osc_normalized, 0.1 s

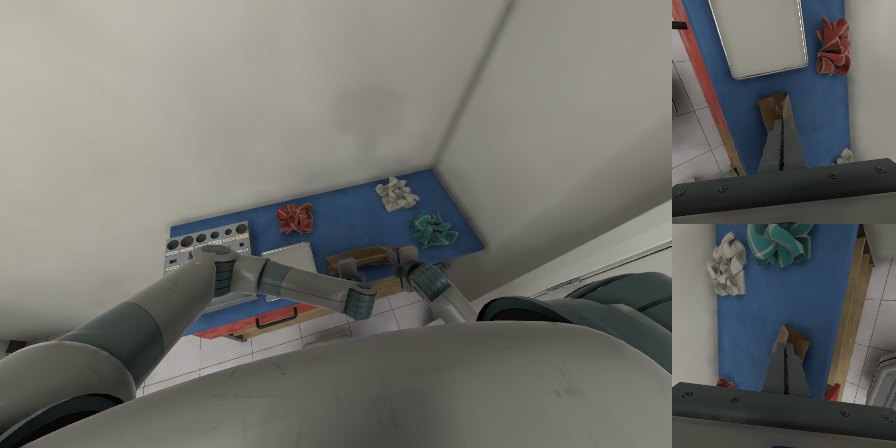R 417 -276 847, 64 1 -76, -76 -1 -64, 2. L 414 -97 852, 65 0 -76, 76 0 65, 2. Base. Head -12 58. Camera 120 -16 1611, 52 -11 -85, -21 -98 0

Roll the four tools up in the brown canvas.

[-0.012, -0.001, -0.024, 0.000, -0.023, 0.000, 0.93, -0.012, -0.001, -0.028, -0.005, -0.022, -0.001, 0.91, 0.000, 0.000, 0.000, 0.000, 0.000]
